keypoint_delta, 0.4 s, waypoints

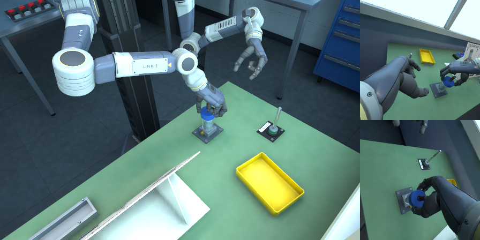R 57 637 627, -17 98 1, 98 17 -10, 47, tips 16 15 124, 24 76 125, 6 77 125, -10 40 60, -21 39 55. L 200 566 752, -61 58 -54, -66 0 75, 38, tips 15 -10 125, 15 -83 125, 6 -43 74, -10 -40 66, -21 -40 60. Base. Camera 751, -5 73 68, 100 7 0

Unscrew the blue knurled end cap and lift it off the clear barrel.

R496499514531504438486498508t502533491i498484497m500484495r500501497l500501498 L500500501498501501504500495t500500500i500500500m500500501r500500500l500500499 B500500500
